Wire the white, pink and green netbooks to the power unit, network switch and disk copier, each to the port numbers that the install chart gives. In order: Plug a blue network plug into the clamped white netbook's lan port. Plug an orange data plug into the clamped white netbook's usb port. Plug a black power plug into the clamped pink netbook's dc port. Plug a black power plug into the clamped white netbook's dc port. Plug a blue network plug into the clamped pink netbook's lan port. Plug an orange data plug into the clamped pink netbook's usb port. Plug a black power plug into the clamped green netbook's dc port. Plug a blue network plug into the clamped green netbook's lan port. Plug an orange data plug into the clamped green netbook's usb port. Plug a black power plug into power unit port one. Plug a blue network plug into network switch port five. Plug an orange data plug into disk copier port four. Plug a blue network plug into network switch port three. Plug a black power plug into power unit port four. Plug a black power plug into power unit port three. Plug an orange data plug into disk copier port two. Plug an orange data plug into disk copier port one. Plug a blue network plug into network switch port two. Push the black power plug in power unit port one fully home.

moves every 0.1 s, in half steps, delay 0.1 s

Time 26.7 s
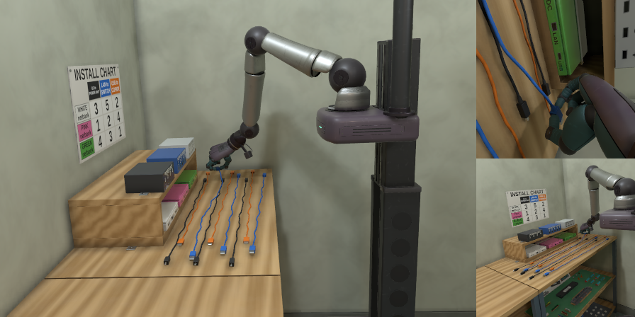C512 R478606696482582555405500470003t517533606i518559608m507545563r490543556l478541551e523479653

R516466433498452498500t501510495i502490494
R513466427498452500500t501511495i502489494
R513470415498452500500t501512494
R509474401498452500500
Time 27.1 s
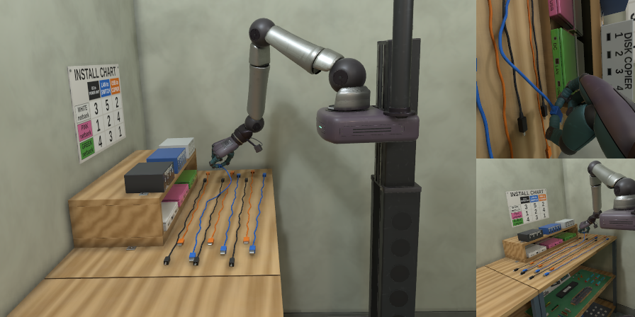C512 R480600685468582548417500445003t517534606i518559608m507545563r490543556l478541551e527473653

R504480384500456500500
R501490372500462500500
R497496365500468500500t501510495i502490494
R495500363498472500500t501506497i501494496
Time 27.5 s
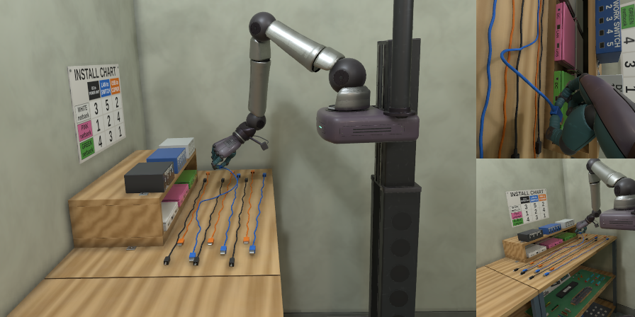C512 R480597665458582539433500426003t517534606i518559608m507545563r490543556l478541551e527468649

R493500363498474500500t501504498i501495497
R493500363498474498500
R493500363500474498500
R495500365500474500500
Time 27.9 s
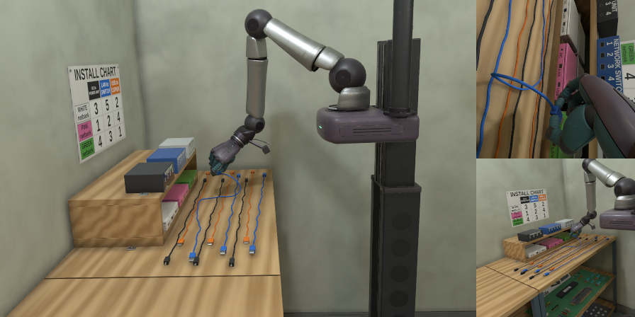C512 R478597642453582531445500416004t518533606i518559607m507545563r490543556l478541551e523466641

R495500365498472500500
R495500365498472500500
R493500365498472500500
R493502365500474500500
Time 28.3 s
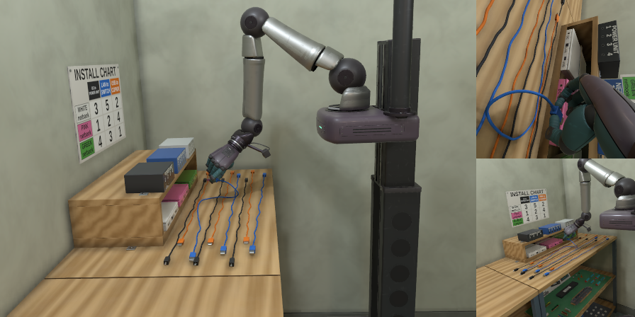C512 R477598619448583523459499409004t518533606i518559607m507545563r490543556l478541551e519466631

R495502363500474500500
R495500365500474500500
R495500365498474500500
R494500367498474500500
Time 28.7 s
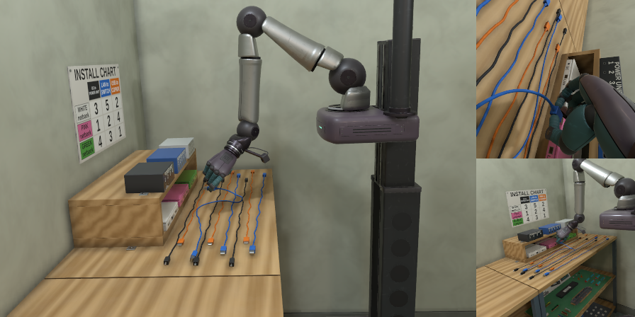C512 R476598596446583515473500404004t518533606i518559607m507545563r490543556l478541551e516466620

R488506372498474500500
R484510383500476500500
R475520403500480500500
R468528422500484500500
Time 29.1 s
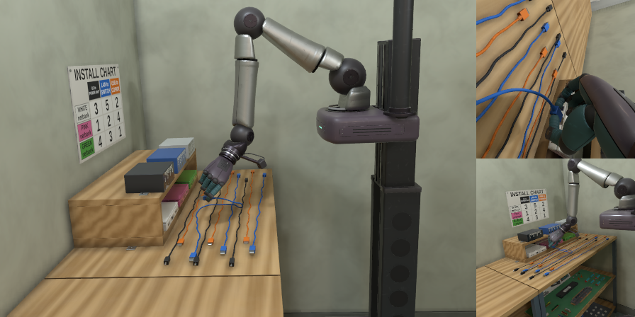C512 R473599574444583506488499401004t518533606i518559607m507545563r490543556l478541551e514468609

R463536443500486500500
R461536455498490500500
R461534468498492500500
R460528476498494500500e483542505
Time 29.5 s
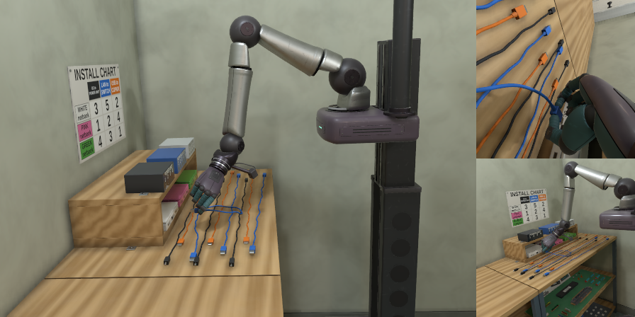C512 R467605563444583502495499400004t518533606i518559607m507545563r490543556l478541551e510474604

R464518487e487532508
R469510497e492522511
R480502501e495512507
R490500504e499504504
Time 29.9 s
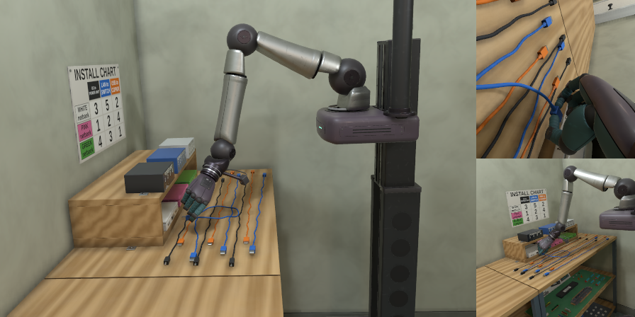C512 R461609561444583500498499400004t518533606i518559607m507545563r490543556l478541551e508480605

Re500500500
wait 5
R503498504
hold
hold
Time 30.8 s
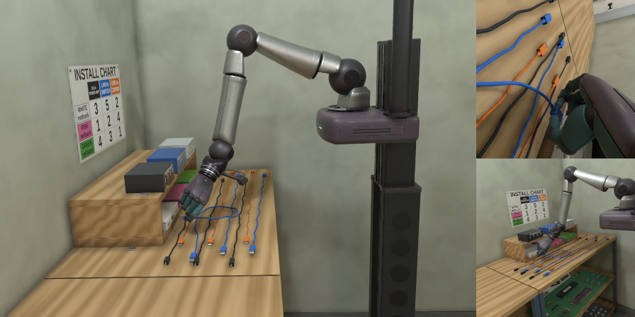C512 R460609561444583500497499400004t518533606i518559607m507545563r490543556l478541551e508481605

R497498505
R489498506502500502500
R485498506t499504498i501494497
R483500507
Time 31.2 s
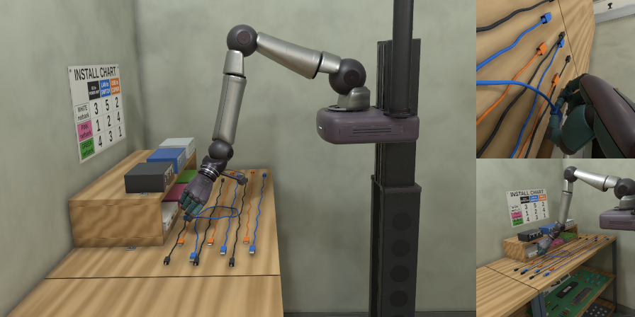C512 R459609562444583501497499400004t518533606i518559607m507545563r490543556l478541551e508481605

R484500504
R484498504
R486498504
R488498504
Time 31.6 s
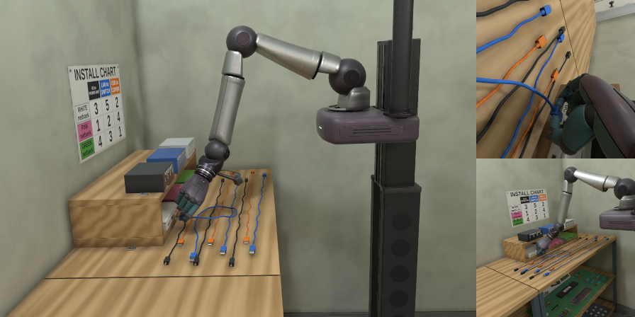C512 R456609562444583501497500400004t517533606i518559608m507545563r490543556l478541551e507482606

R490498504
R490498502
R490498502
R492498501
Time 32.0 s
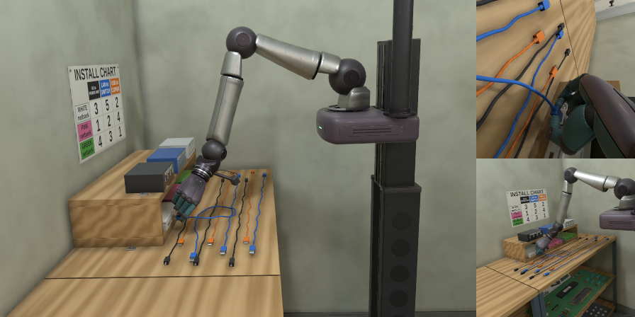C512 R454609563444583501498500400004t517533606i518559608m507545563r490543556l478541551e507482607

R492496503
Rt500505498i501493496
R496498503t500507497i502492495
Rt500508497i502491495
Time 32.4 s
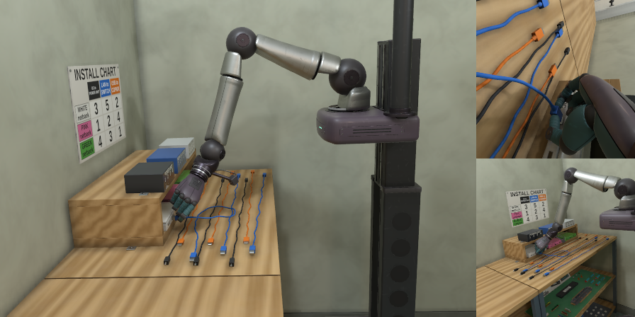C512 R453609563444583501498500400004t517533606i518559607m507545563r490543556l478541551e507482607

Rt500509496i502490494
Rt501511496i502489494
Rt502519490i504482488m500500501r500500501
R494498503t504528481i506475479
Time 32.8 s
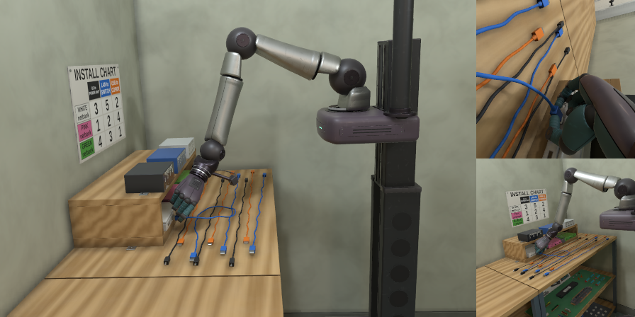C512 R453609563444583501497500400003t517533606i519559607m507545563r490543556l478541551e507483607

R492496501500498502500t504529480i506474478
R490496504t504530479i507473478
R488496504m500500499r500500499
R488496504500498500500
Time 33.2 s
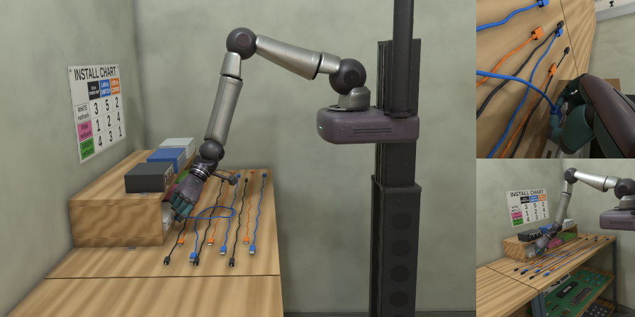C512 R452609563443582501498500400003t518534607i518560607m507545564r490543557l478541551e507483607

R486496504
R484496502500498500500
R482496503498498500500
R480496503
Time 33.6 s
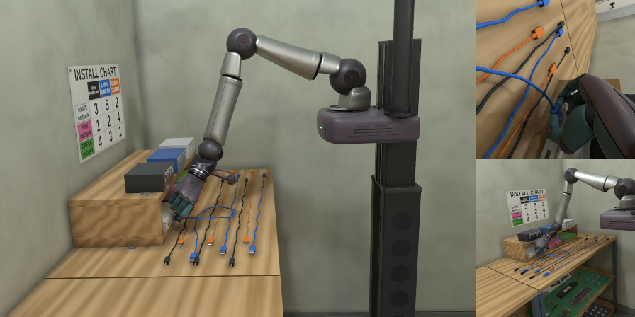C512 R452609563444583501500501400003t519534606i518560607m507545563r490543556l478541551e507483607

R478496503498498502500
R478496503t503529478
R476496504500498502500e498508510
hold
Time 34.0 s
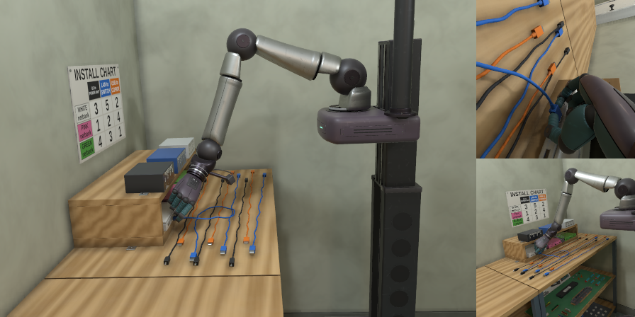C512 R451609563444583500501500400003t520535606i518560607m507545563r490543556l478541551e507484608

hold
hold
hold
R494498503t500516491i503484491
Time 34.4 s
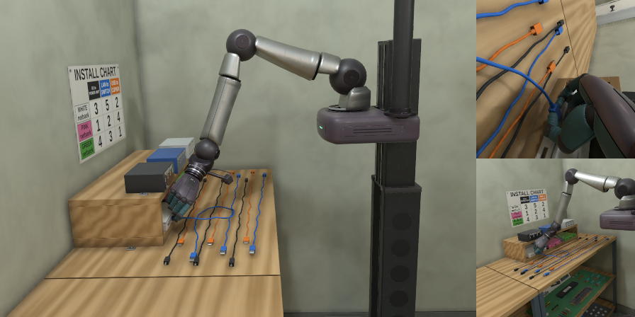C512 R450609563443582499502500400002t521535606i518560607m507545563r490543556l478541551e507484609

R501498504502500502500t500500499i500499500
R503500504t500498500i499502500
R505498503t500496500i499504500
R510490502t500495501i499505500
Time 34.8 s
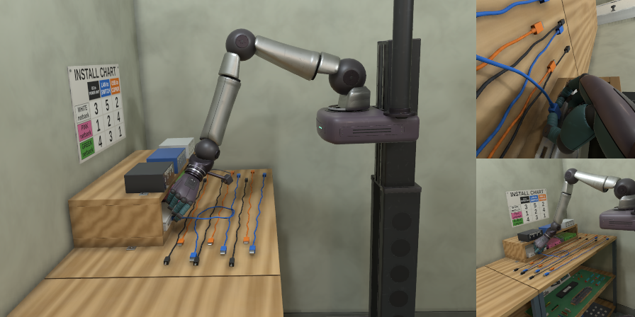C512 R449609563443582500502501400004t522534606i518562608m507545563r490543556l478541551e507484609

R521478503t500496500
R533468505500502500500t499497500i500501500m500499503r500499502l500499501
R548462511500506500500t497499500m500499507r500497503l501497503
R570460522498512500500m500498507r500498506l501498505
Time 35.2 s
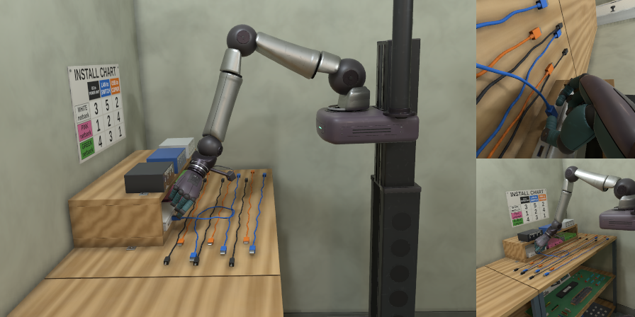C512 R453605563443582501501502400011t521529606i518565608m507544564r490542557l478541551e508480609

R587458537498518500500t497499500m500500506r500499504
R589462563500526500500m500500505
R579468591500534500500r500500502l500501503
R554482615500538500500
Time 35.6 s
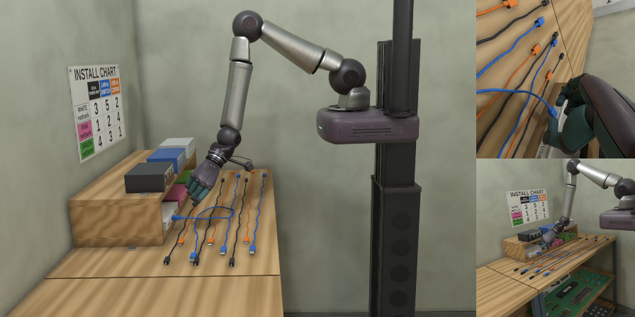C512 R466599571443582506490501400011t518528606i518565608m507543572r490541562l479539556e513470608

R532492631500540500500i500501500m500500501r500500502l500500503
R515498637502538500500r500500502
R511500638502538500500r500500502
R510500640500538500500r500500502
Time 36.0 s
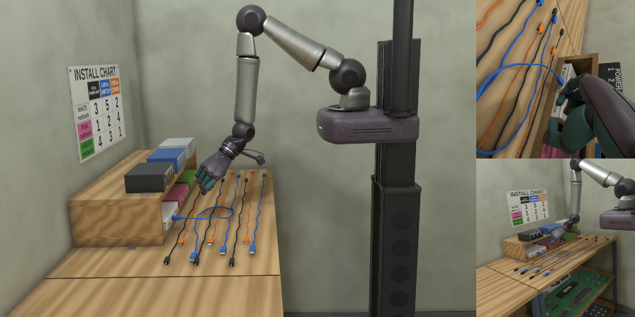C512 R471597592446582519468501405011t518528606i518566608m507543574r490541564l478539559e516466614

R510500640500538500500
R510500640500538500500
R510500640502540500500
R509500638500540502500
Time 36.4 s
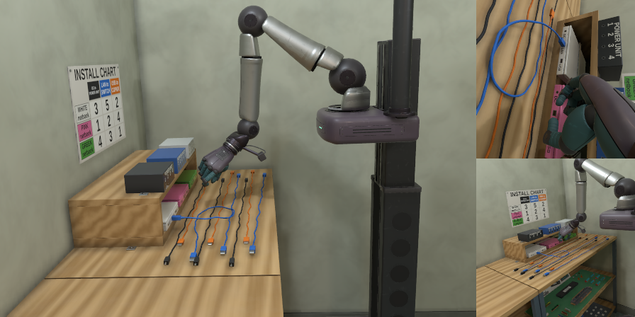C512 R473598616452582530448501415011t518528606i518566608m507543574r490540566l479539559e517465623

R509500638500540502500
R510500640500538500500
R510500640502538500500
R510500640502538500500
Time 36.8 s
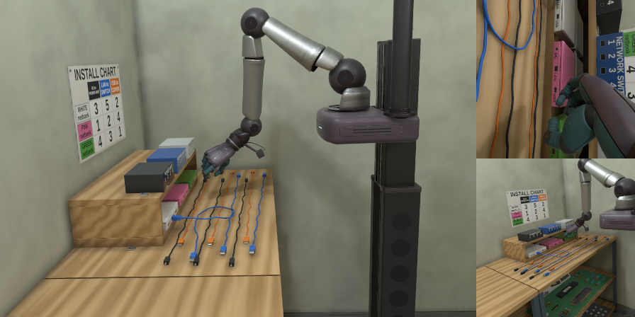C512 R474598640460582540430501429011t518528606i518566608m507543574r490540566l479539559e520466632

R509500638502538500500
R507500639500538502500
R508500640500538502500
R508500640500540500500
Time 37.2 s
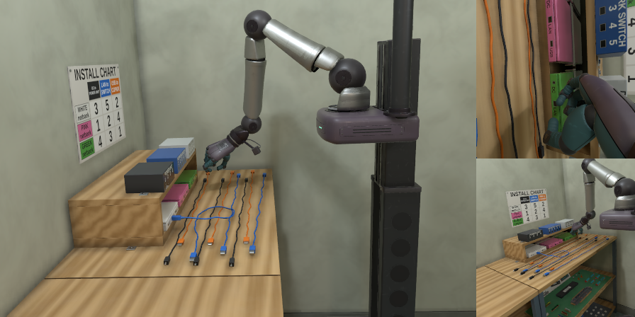C512 R476598664470582549416501446011t518528606i518566608m507543574r490540566l479539559e522467640

R508498640500540500500
R509500638502540500500
R509500638502538500500e517522544
R505502639502538502500
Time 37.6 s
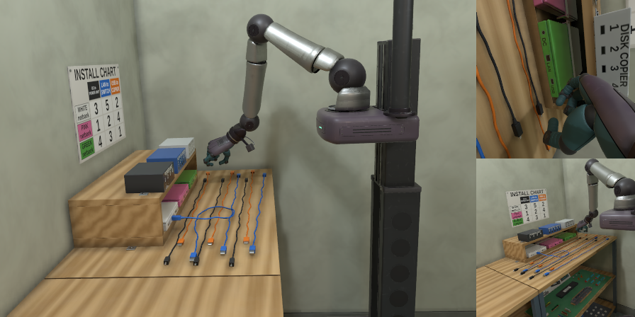C512 R477598688482582554406501467011t518528606i518566608m507543574r490540566l479539559e525470647

R497506638500538502500
R481518628500534500500
R465530615500530500500
R454538592502524500500
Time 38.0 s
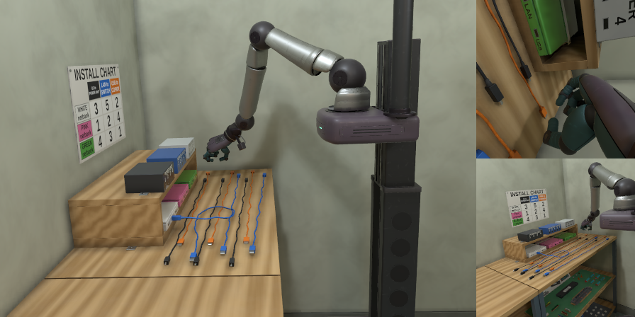C512 R476600711493582557401501487011t518528606i518566608m507543574r490540566l479539559e527475655

R454538572502518502500
R461530549502512502500
R472520531500508502500
R484510515
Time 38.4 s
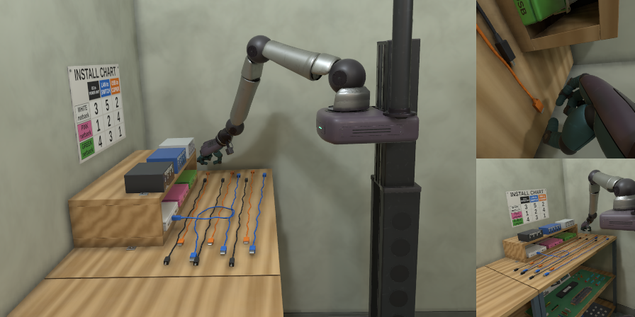C512 R469607724499582557400501498011t518528606i518566608m507543574r490540566l479539559e525487659

hold
R498500500502500500500
hold
hold
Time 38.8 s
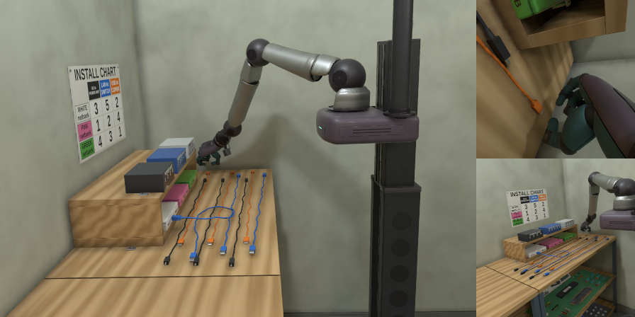C512 R467608725500582557400501499011t518528606i518566608m507543574r490540566l479539559e524490660

R502498498
R502504498
R500514498500498500500
R495526497
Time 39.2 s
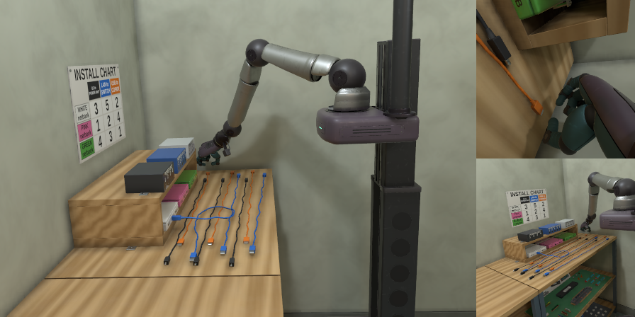C512 R467608725500582558400501499011t518528606i518566608m507543574r490540566l479539559e524490659

R493536497500496500500
R493538497
R497532496
R500524498
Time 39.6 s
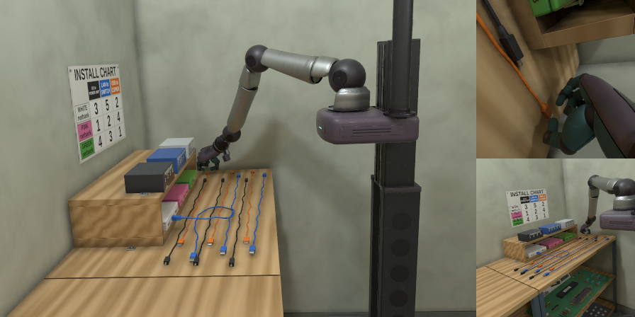C512 R466614725499582558400501497011t518528606i518566608m507543574r490540566l479539559e523495660

R502520498
R502516498
hold
hold
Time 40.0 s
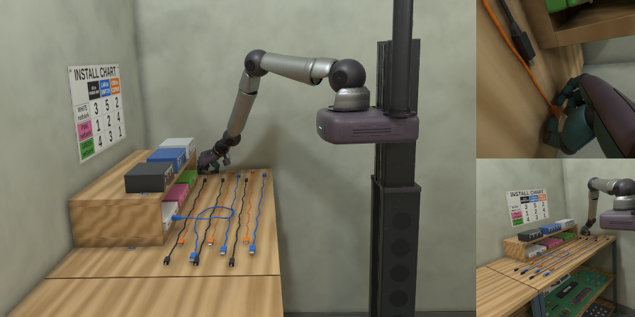C512 R466617725499582558400501497011t518528606i518566607m507543574r490540566l479539559e522499660

hold
Rt500505501i500496501
hold
Rt500504500i500496500
Rt500502500i501495500
